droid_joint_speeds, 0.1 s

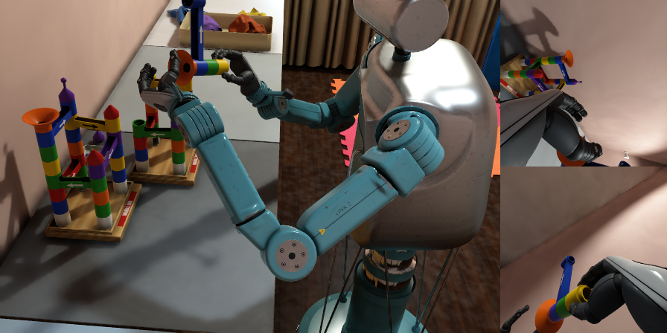R joints 25 26 -33 121 69 24 14, 496 -77 1142, 46 82 35, 45 -55 70, 29, tips 15 24 124, 21 67 125, 4 69 125. L joints 58 34 -18 106 81 -51 120, 591 123 1225, 15 -89 42, -79 14 59, 55, tips 15 -12 124, 21 -82 125, 5 -82 125. Torso joints 255. Base. Camera 296 1094 1663, 8 -82 -57, -99 -13 4

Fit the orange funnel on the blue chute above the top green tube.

[-0.01, 0.00, 0.00, 0.01, 0.00, 0.00, 0.00, 0.85, 0.000, 0.000, 0.000, 0.000, 0.000, 0.000, 0.000, 0.000, 0.000, 0.00, 0.00, 0.00, 0.01, -0.01, 0.00, 0.01, 0.43, 0.000, 0.000, 0.000, 0.000, 0.000, 0.000, 0.000, 0.000, 0.000, 0.000, 0.212, -0.031, -0.13]
